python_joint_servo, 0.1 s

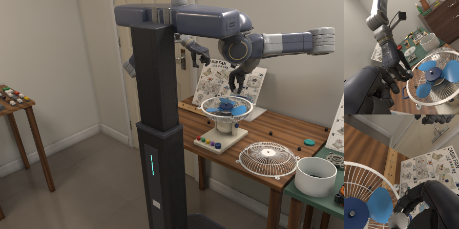R joints 42 89 -111 114 77 -34 4, 375 -35 232, 0 0 -100, 32 95 0, 22, tips 16 27 124, 24 64 125, 6 66 125, -10 42 56, -22 42 51. L joints 74 51 -71 109 104 -90 -56, 361 164 316, 1 -29 -96, -4 96 -29, 25, tips 16 -19 107, 16 -75 108, 7 -43 74, -10 -40 66, -21 -39 59. Torso joints 712. Base. Camera -843 -822 811, 63 64 -44, 69 -72 -6
right.servo_j([0.740, 1.549, -1.943, 1.994, 1.341, -0.600, 0.067])
right.gripper.move(0.022)
right.move_thumb(0.016, 0.027, 0.124)
right.move_index(0.024, 0.064, 0.125)
right.move_middle(0.006, 0.066, 0.125)
right.move_ring(-0.010, 0.042, 0.056)
right.move_little(-0.022, 0.042, 0.051)
left.servo_j([1.294, 0.885, -1.232, 1.897, 1.810, -1.573, -0.985])
left.gripper.move(0.025)
left.move_thumb(0.016, -0.019, 0.107)
left.move_index(0.016, -0.075, 0.108)
left.move_middle(0.007, -0.043, 0.074)
left.move_ring(-0.010, -0.040, 0.066)
left.move_little(-0.021, -0.039, 0.059)
torso.move(0.712)
base.move(0.000, 0.000, 0.000)

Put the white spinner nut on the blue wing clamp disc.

right.servo_j([0.735, 1.542, -1.957, 2.100, 1.251, -0.615, 0.135])
right.gripper.move(0.007)
right.move_thumb(0.017, 0.044, 0.120)
right.move_index(0.023, 0.057, 0.123)
right.move_middle(0.006, 0.057, 0.122)
right.move_little(-0.022, 0.042, 0.050)
left.servo_j([1.292, 0.887, -1.231, 1.897, 1.811, -1.573, -0.983])
left.move_thumb(0.016, -0.018, 0.107)
left.move_index(0.017, -0.074, 0.108)
left.move_middle(0.007, -0.044, 0.073)
left.move_little(-0.022, -0.040, 0.059)
